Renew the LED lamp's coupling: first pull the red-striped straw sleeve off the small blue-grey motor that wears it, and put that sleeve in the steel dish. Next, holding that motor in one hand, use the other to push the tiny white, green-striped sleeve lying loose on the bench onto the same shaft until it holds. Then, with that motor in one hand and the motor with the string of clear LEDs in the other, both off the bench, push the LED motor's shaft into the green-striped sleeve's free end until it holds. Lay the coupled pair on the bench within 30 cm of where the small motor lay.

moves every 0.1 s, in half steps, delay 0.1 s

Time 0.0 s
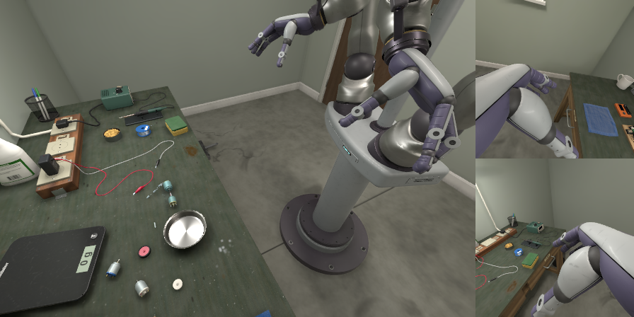C543 R521552424442575468442490581106t516488636i528615637m505616638r482616634 L558552317442570458433489574106t517512636i528385637m506384638r482384634

hold
Lm500501500
Lm500519500r501510502
Lm500542495r504541499
Lm500565476r506569479
Li500501500m500560461r505569459
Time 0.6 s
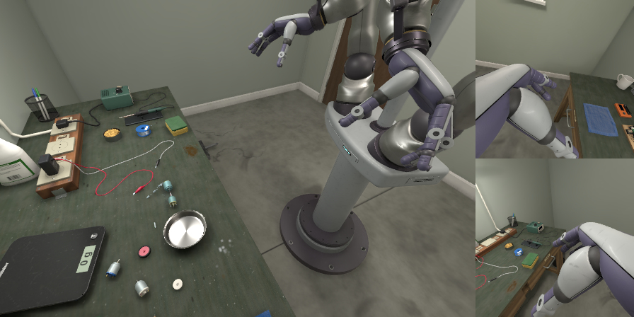C543 R521552424442575468442490581106t516488636i528615637m506616638r482616634 L558552317442570458433489574096t517512636i528385637m505414636r485410636

Lr503542463
hold
Lm500503494r500505490
Lr500503491
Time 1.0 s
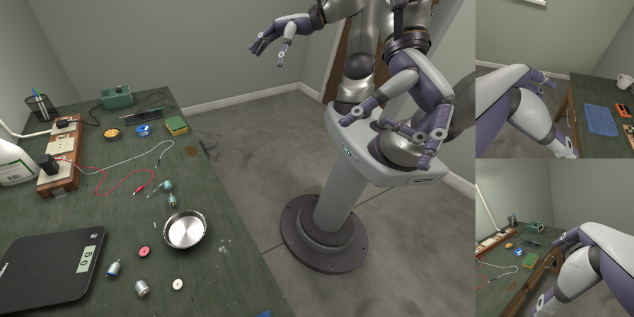C543 R521552424442575468442490581106t516488636i528615637m506616638r482616634 L558552317442570458433489574071t517512636i528386637m506463600r489466596

Rm500498500
Rm500480500r501490502
Rm500458495r504459498 Lr500501499
Rm500436476r506431479
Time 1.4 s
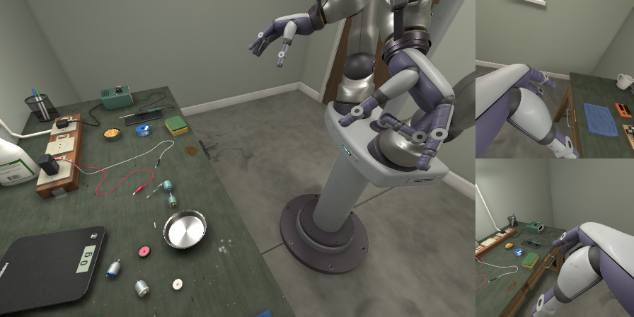C543 R521552424442575468442490581105t516488636i528615637m505604638r483610635 L558552317442570458433489574071t517512636i528386637m505464599r489469588

Rm500441461r505431459
Rr503458464
Rr501482474
Rr500495488
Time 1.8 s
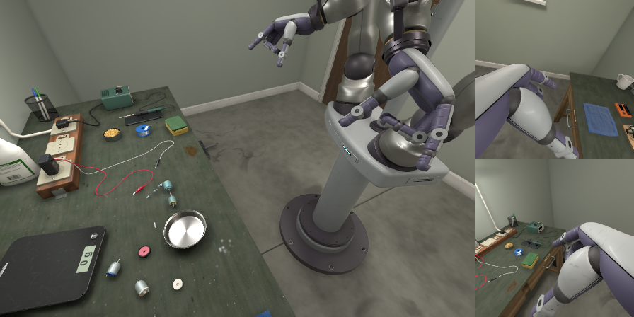C543 R521552424442575468442490581072t517488636i528615637m505538602r489535599 L558552317442570458433489574071t517512636i528386637m505464599r489469588

Ri500499500r500497492 Li500501500
R498502499501498503500t500506501i499494501r500499496 L497502501497502501500t500494501i499509501
R496504498502496505500t500511501i499488501 L493504501495506502500t500489501i499515501
R492508498501494507500t500513501i499486501 L486510502492514503500t500488501i499514501
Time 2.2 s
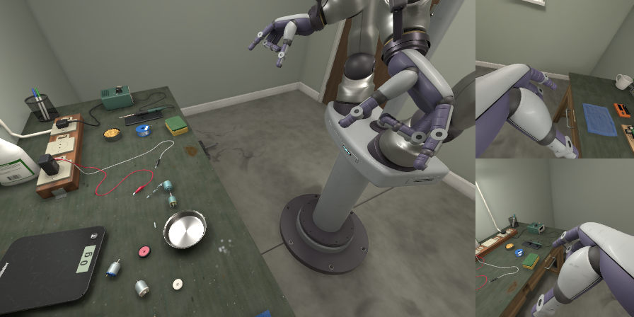C543 R521552424442574468441489580066t517491636i528611638m506537599r489531589 L558552317441569458434489574065t517509636i528392638m506464599r489469588

R488512498502490510500t500512500i499489500 L479514501487520504500t500488500i499512498
R485516499503486511500t500510498i499490496 L473518500483524507500t500490498i499511489
R483516498504484513500t500510493i499490490 L468522501482528509500t500490493i499512482
R479518496502482514500t500512484i499488481 L463524501485532508500t500489485i499512479
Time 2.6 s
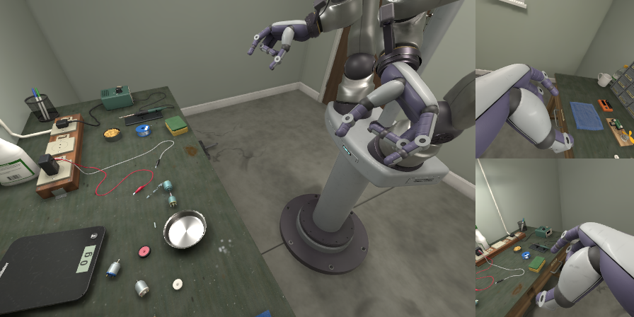C543 R518555423439571464436483575043t517507636i527595637m505537599r489531588 L552556317432562461447495585041t517494636i526409632m505464599r489469588

R477522497501480516500t500513481i499488479 L460524499485532508500t500487481i499511485
R474524498500478513500t500511485i499489485 L458524499486532509500t500489485i499510493
R472526497497476510500t500510490i499490493 L455528499491534509500t500489490i499509498
R471526496496474507500t500510495i499491498 L451530499495536506500t500490495i499511500
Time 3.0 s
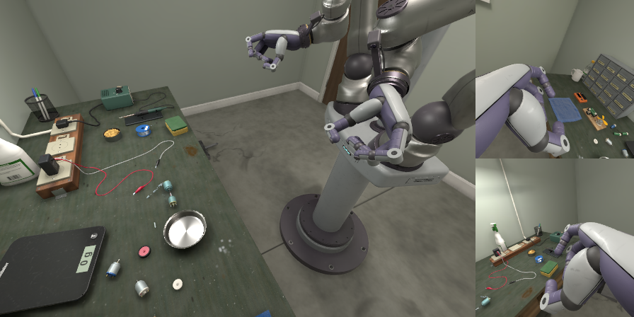C543 R513559422439564454427476564020t517522616i526580615m505537599r489531588 L543561318421555473470502595019t517478617i525423615m506464599r489469588

R471528496495474506500t500511498i499488500 L446530499495536504500t500489497i500505499
R469526495494476503500t500502499i500498499m500500499 L445530498499534506500t500491499i500505500
R466528496493476501500t501506498i500494497m500498496r500499496 L440532498502536505500t500500499i500502498m500500499r500500499
R464528495492474498500t500499500i500497500m500500499r500500499 L438532497504536502500t500497498i499507496m500502496r500501496
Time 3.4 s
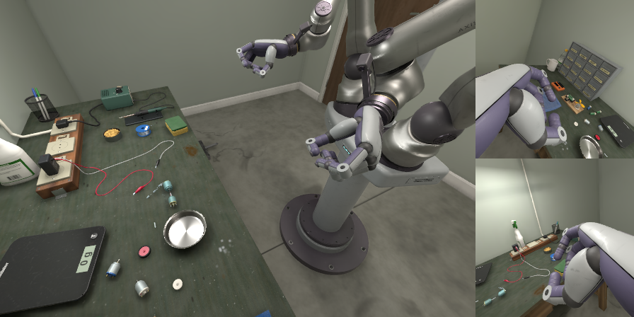C543 R506565420447560440417476549006t517531613i525571614m505537599r489531588 L531568319414551495496503600003t517466613i525431614m506464599r489469588

R464528495494474495500t500502500m500500501r500500501 L437532496505536498500t500501500i500502500m500500501r500499500
R463528494495476493500t500502501 L436532498506536497500t500498501m500500501r500500501
R463528494496476491500t500502499i500498499m500500501r500500501 L436532498506534497500t500499500i500501501m500499501
R461528493497476492500t500507497i499492496m500498496r500499496 L434532497505534494500t501492497i500507496m500501496r500501496
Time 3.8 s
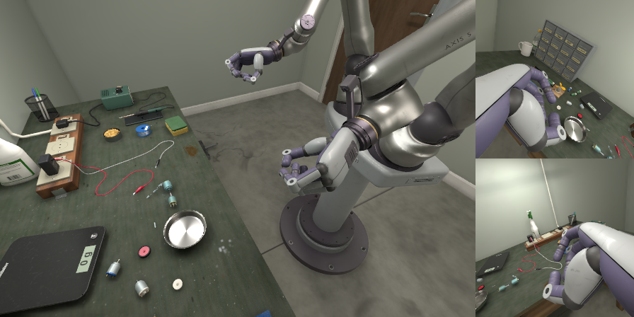C543 R499572418463559429407482533001t518534613i525567614m505536598r489530588 L517575320417552521524499597001t517466613i524434614m505464598r489469588

R461528493498476490500t500500499i500499500m500500499r500500499 L434530497505534491500t500499500i500501500m500499500r500500501
R459530492502478488500t500504499i500497499m500499497r500499497 L432530496501534489500t500500501i500497502m500500502
R459530492506478488500t500498502i501505503m500501502r500501502 L433530499499532488500r500499503
R458530490510480489500m500501502 L431530498497532485500m500500501
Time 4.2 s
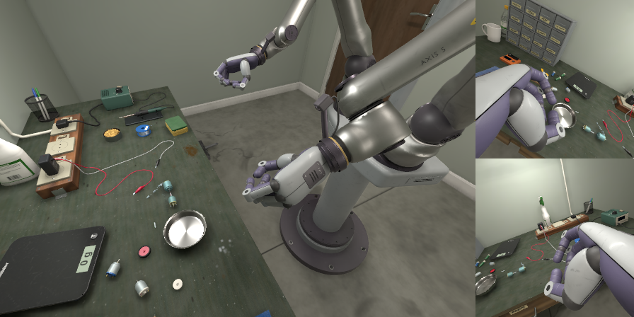C543 R491578416481562424402490516000t518538611i524563612m506535596r489530586 L504583321430557542548493588000t517464613i524435613m506464598r489470588

R460528490512482490500 L433528499495530484500
R461526489516484490500 L435528500491528482500
R461528489520484492500 L434528502488528480500
R463526488521486495500 L437524504485526481500
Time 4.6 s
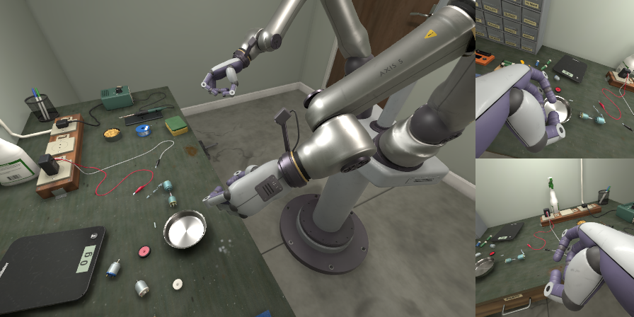C543 R483585414497571430400498502000t517536613i525567614m506536598r489531588 L490590322450568553565489575000t517464613i524434614m506464598r489469589

R464526491521490495500 L439526505482522482500
R468522492522492496500 L444526505480518483500
R471520492523494499500 L448524505479514484500
R471518492522496500500 L451520504477512484500
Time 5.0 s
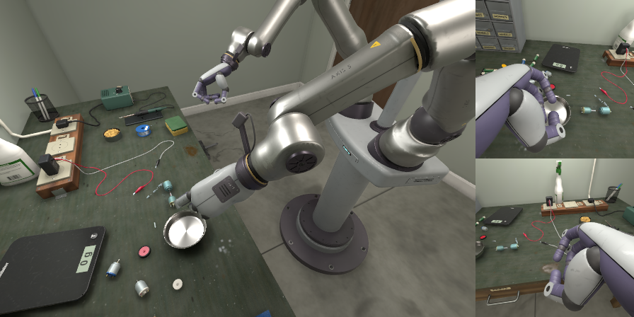C543 R477591413504582443400502495000t518536613i525567614m505536598r489531588 L479596323470581550575488565000t517464613i524434614m505464598r489469589

R473518491521498502500 L451520504476510485500
R475516492521498504500 L452520506475508487500
R476516490521500507500 L453522507473506486500
R474520489523502507500 L450522510472504485500
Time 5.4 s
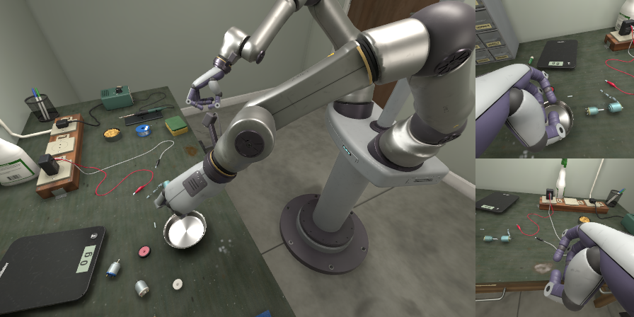C543 R471596411505590457400502493000t518536613i525567614m506536598r489531588 L469602324483592536578490561000t517464613i524434614m505464598r489469589

R474522489524502510500 L448526509469504486500
R474520489524500510500 L450526510465502489500
R474520489523502512500 L450528510466500491500
R476518490520502513500 L448534509467498494500
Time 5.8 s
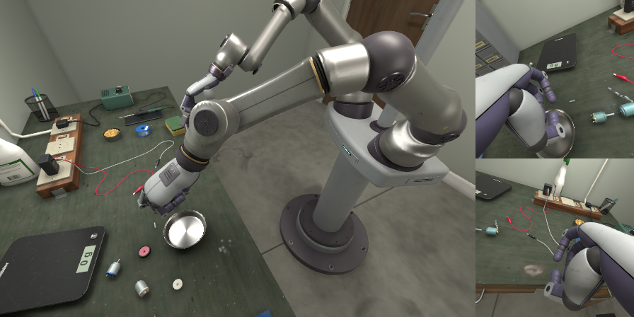C543 R466601410498597475400496493000t518536613i525567614m505536598r489531588 L459607325494599513579497561000t517464613i524434614m505464598r489469589

R480518492519502512500 L449544507473498495500
R483514494515502510500 L453550503485498499500
R488512494512502508500 L463546497
R491510495508500506500 L475536496
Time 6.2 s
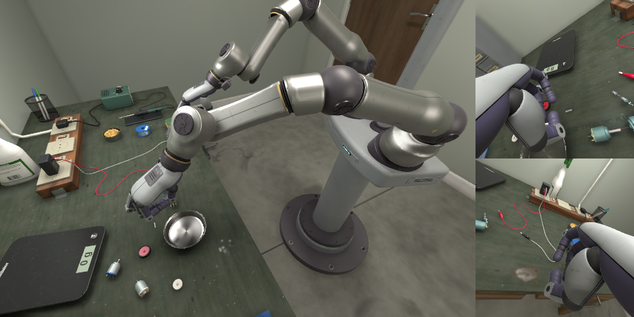C543 R461605408489599487401489494000t518536613i525567614m505536598r489531588 L448617325497600497578504562000t517464613i524434614m505464598r489469589

R495504497504500505500 L486520497
hold
hold
L500502500
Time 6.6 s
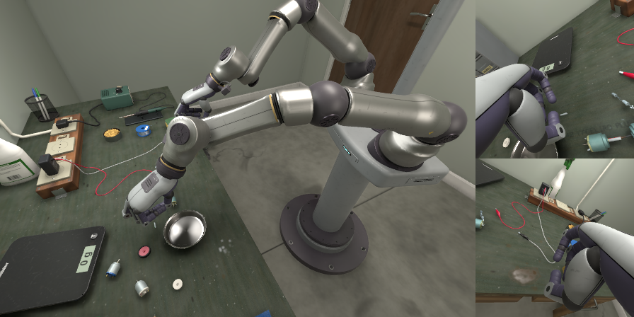C543 R460606408487599490401486494000t518536613i525567614m506536598r489531588 L446621324496600497578505562000t517464613i524434614m506464598r489469589

L496510498
L494520495
L493528492
L495530493
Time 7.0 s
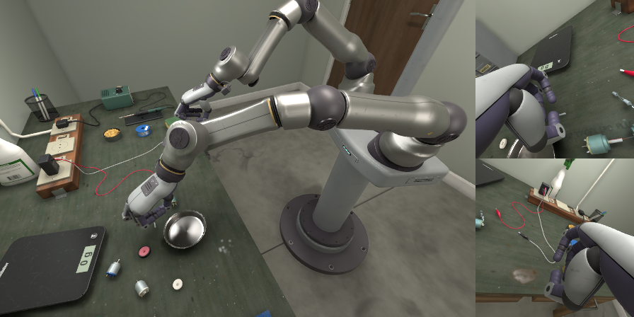C543 R460606408487599490401486494000t518536613i525567614m506536598r489531588 L445624324496600497578505562000t517464613i524434614m505464598r489469589

L495526497
L498520499
L500510500
hold
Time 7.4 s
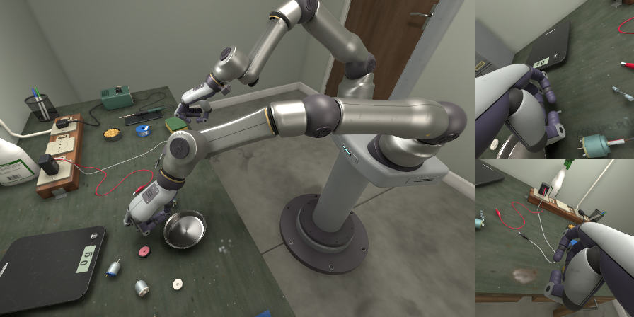C543 R460606408487599490401486494000t518536613i525567614m506536598r489531588 L444629323496600497578505562000t517464613i524434614m506464598r489469589

L500500500500498500500
hold
hold
hold
L500504500
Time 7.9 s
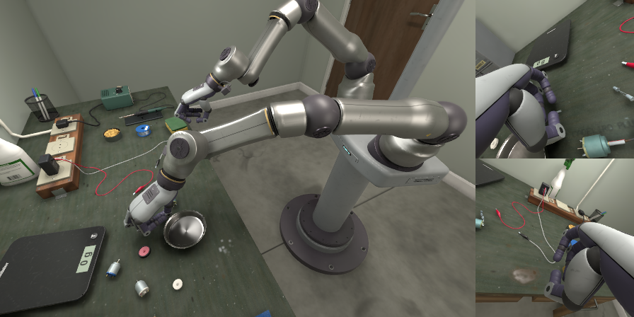C543 R460606408487599490401486494000t518536613i525567614m505536598r489531588 L444629323496600497578505563000t517464613i524434614m506464598r489469589

L500510500
L500514500
L500512500
L500512500
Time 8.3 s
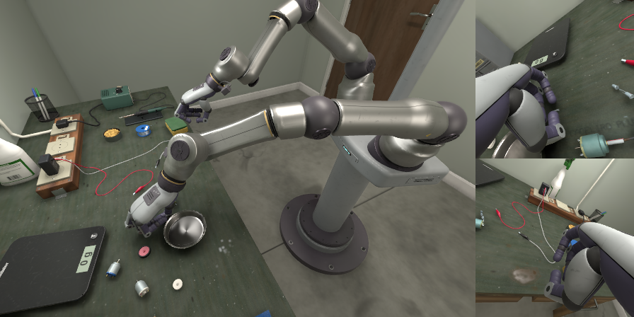C543 R460606408487599490401486494000t518536613i525567614m505536598r489531588 L444631323496600497578505563000t517464613i524434614m506464598r489469589

L500512500
L500510500
L500500500r500500501
hold
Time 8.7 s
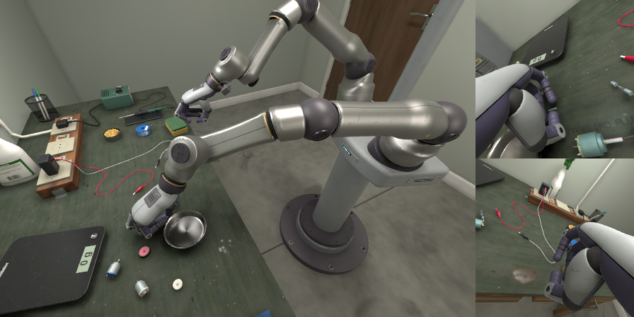C543 R460606408487599490401486494000t518536613i525567614m506536598r489531588 L444632323496600497578505563000t517464613i524434614m505464598r489469586

Lr500500502
hold
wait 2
L497500496499506502500r500500502
L497500496499510502500
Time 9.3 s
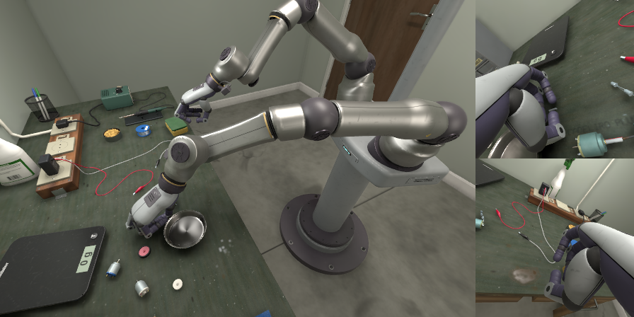C543 R460606408487599490401486494000t518536613i525567614m506536598r489531588 L444632323496600497578505562000t517464613i524434614m505464598r489469588

L497500496500510500500
L496502498500508500500
hold
hold
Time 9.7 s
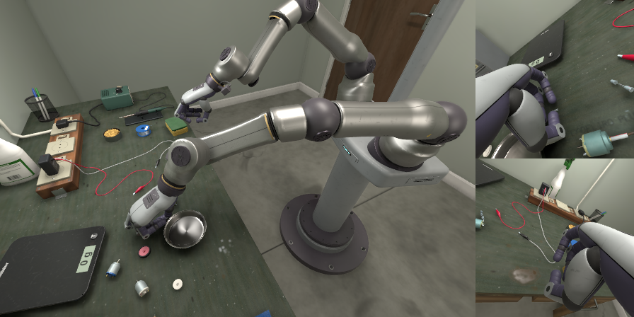C543 R460606408487599490401486494000t518536613i525567614m506536598r489531588 L444632322496600497582505557000t517464613i524434614m505464598r489470589

L500500500
hold
hold
L498502499
Lr500499500
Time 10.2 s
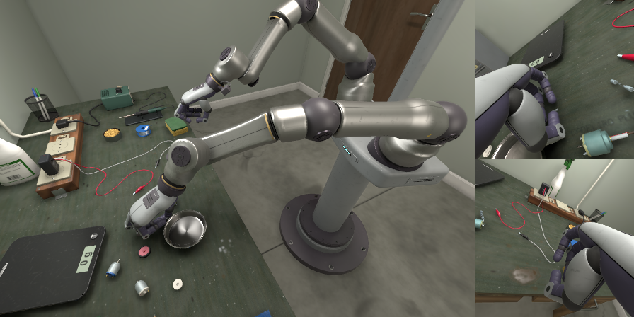C543 R460606408487599490401486494000t518536613i525567614m506536598r489531588 L444632322496600497582505557000t517464613i524434614m506464598r489469589

L500502500
Lr500500499
hold
hold
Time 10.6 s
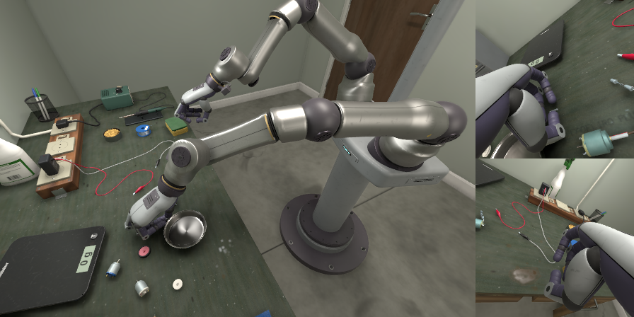C543 R460606408487599490401486494000t518536613i525567614m505536598r489531588 L444632322496600497582505557000t517464613i524434614m506464598r489469588

hold
hold
L500502500
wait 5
L500502500
hold
hold
hold
Lt500495500i500505500
hold
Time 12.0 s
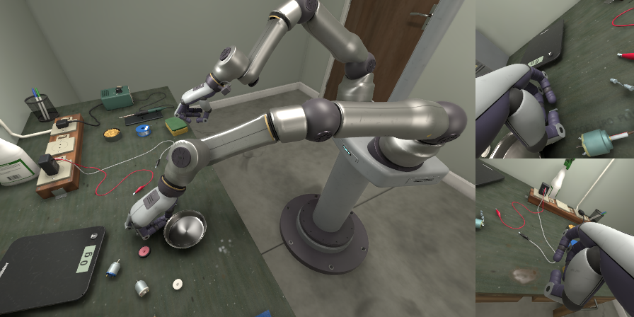C543 R460606408487599490401486494000t518536613i525567614m506536598r489531588 L444633322496600497582506557000t517464613i524434614m505464598r489469588

Li500505500
Lt500498500i500505500
Li500505500
Lt500498500i500505500
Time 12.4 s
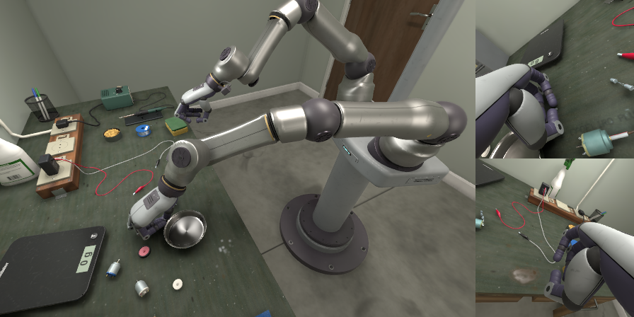C543 R460606408487599490401486494000t518536613i525567614m505536598r489531588 L444633322496600497582505557000t517459613i524441614m505464598r489469588

Lt500497500
Lt500497500
L500502500t500500499i500501499
Lt501499498i500503498m500502496r500501496
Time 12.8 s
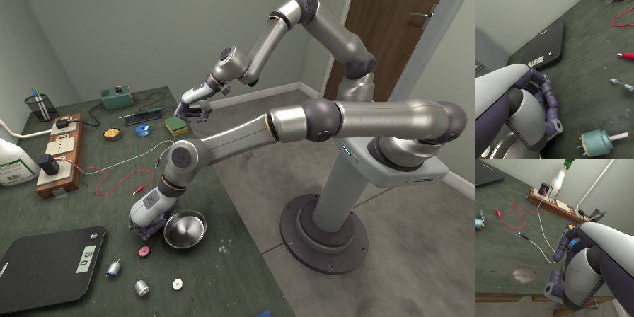C543 R460606408487599490401486494000t518536613i525567614m505536598r489531588 L444633322495600497582506557000t517457613i523444615m505464598r489469588

Lm500502495r500502495
Lt501497498i500503498m500502495r500501495
Lm500502495r500501495
Lm500502495r500501495
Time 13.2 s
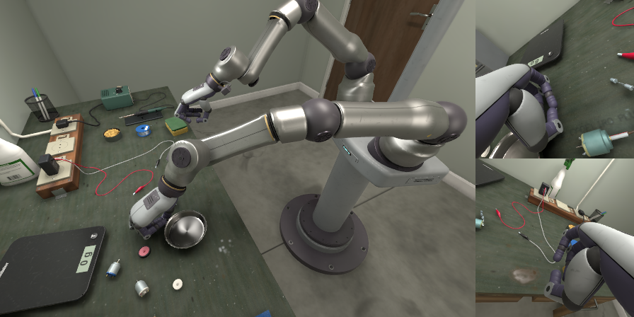C543 R460606408487599490401486494000t518536613i525567614m506536598r489531588 L444633322495600497582506557000t518458613i523445614m505466593r489471583

Lm500502495r500501495
L500496500m500501495r500501495
L500490500m500501495r500501495
L501480503
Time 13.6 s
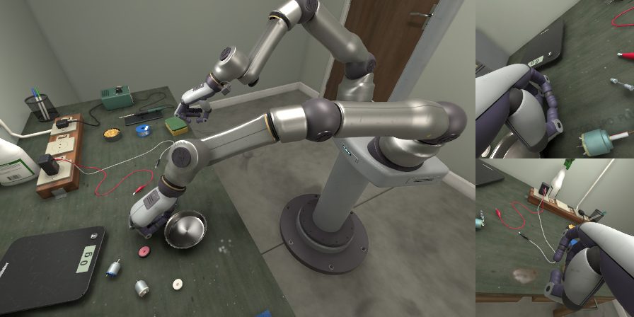C543 R460606408487599490401486494000t518536613i525567614m505536598r489531588 L444632322496600497582505557000t518458613i523445614m505468587r489472577

L504470505t500497498i500503499m500500496r500500496
L510464512501500498500
L518464521499500497500
L533472533498498495500
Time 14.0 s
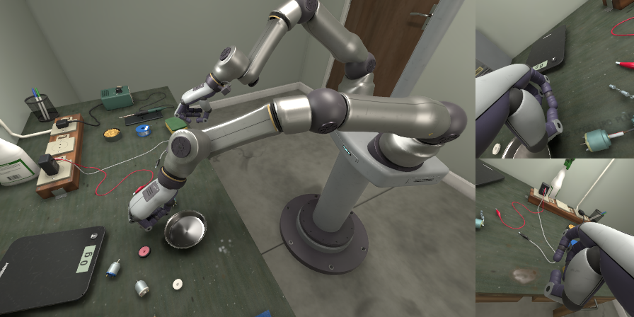C543 R460606408487599490401486494000t518536613i525567614m506536598r489531588 L445626324496600497582505557000t517458613i523445614m505468583r489472573

L549484545498498495500
L556498556498498495500
L560502558497500496500
L560502558
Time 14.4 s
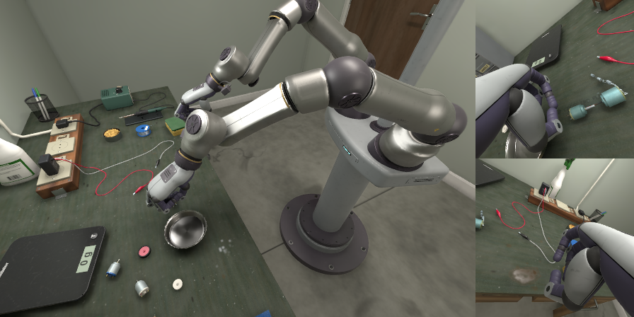C543 R460606408487599490401486494000t518536613i525567614m505536598r489531588 L456623335499600495582504558000t517458613i523445614m505468582r489472572

L561502556502500501500
L558508553504500502500
L552514547504502502500
L544522541504502502500
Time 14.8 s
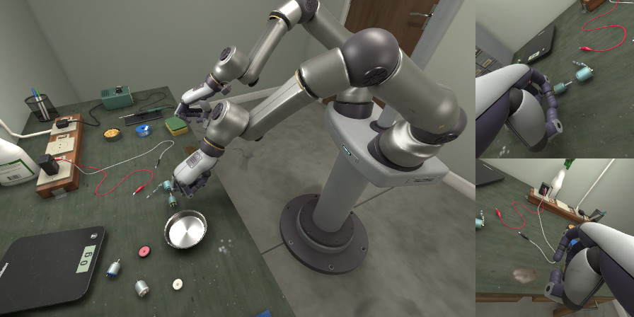C543 R460606408487599490401486494000t518536613i525567614m505536598r489531588 L468624346497600495582505557000t517458613i523445614m506468582r489472572

L532532530504500502500
L519536519
L512532511
L506520505
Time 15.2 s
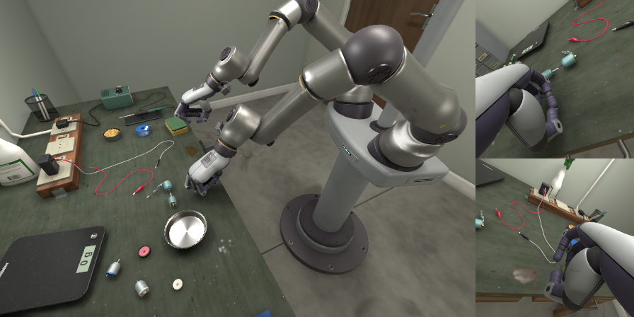C543 R460606408487599490401486494000t518536613i525567614m505536598r489531588 L474630353496600496582505557000t517458613i523445614m505468582r489472572

hold
L500502500
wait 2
L500502500
L500508500
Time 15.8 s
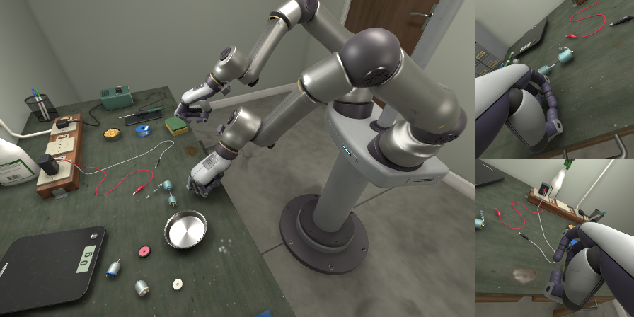C543 R460606408487599490401486494000t518536613i525567614m506536598r489531588 L475632353496600497582505557000t517458613i523445614m506468582r489472572

L500512500
L500500500
hold
hold
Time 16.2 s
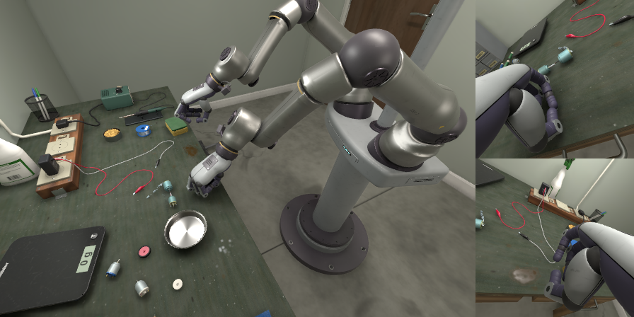C543 R460606408487599490401486494000t518536613i525567614m505536598r489531588 L475632353496600497582505557000t517458613i523445614m506468582r489472572

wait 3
Li500502499
Lt500499499i500501499
Lt500501500i500499500
Lt500502500
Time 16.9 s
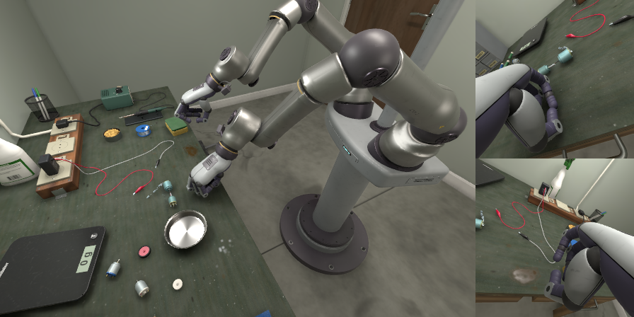C543 R460606408487599490401486494000t518536613i525567614m505536598r489531588 L475632353496600497582505557000t517458613i523445614m506468582r489472572

Lt500503501i500498500
Lt500505502i501492500m500499505r500500505
Lt499508500i501489500m500498510r500499510
Lt500508500m500497512r500498510
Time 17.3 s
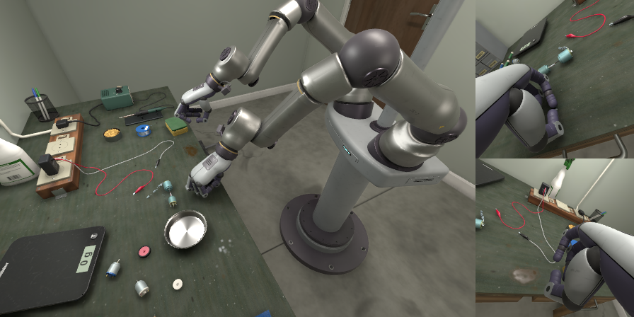C543 R460606408487599490401486494000t518536613i525567614m506536598r489531588 L475632353496600497582505557000t517461613i524440614m506468585r489472575

Lt500507500m500497510r500498510
Lt500505500i500499500m500498506
Lm500499504r500499505
L500500500m500499502
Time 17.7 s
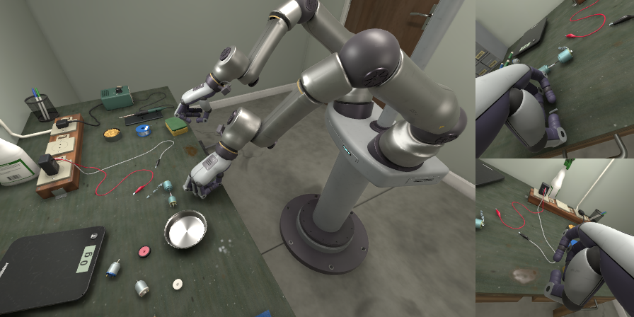C543 R460606408487599490401486494000t518536613i525567614m506536598r489531588 L475632353496600497582505557004t517469612i525433614m506464597r489470586

Lt501500499
hold
L500498500t501498499
L500488500t500498500
L500478500t500498500
L498468499t500497500
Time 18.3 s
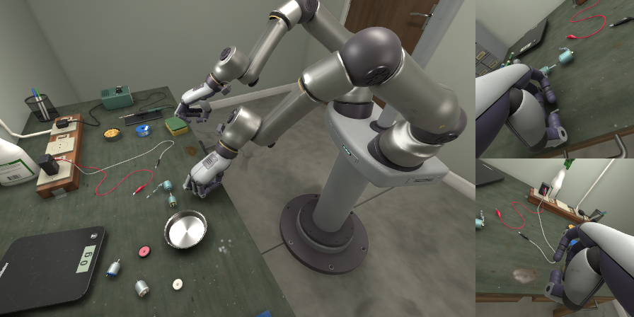C543 R460606408487599490401486494000t518536613i525567614m505536598r489531588 L475631353496600497582505557003t518468612i525433614m506464598r489470588

L495460497t500496499
L490454497t500497500
L488456496t500498501
L490464497
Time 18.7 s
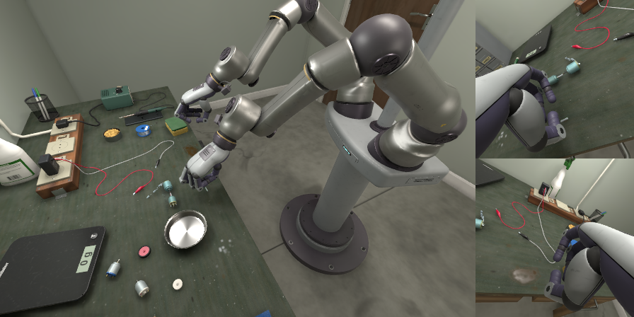C543 R460606408487599490401486494000t518536613i525567614m506536598r489531588 L474622353496600497582505557000t518465611i525433614m505464598r489470588

L492474498
hold
L498496499
hold
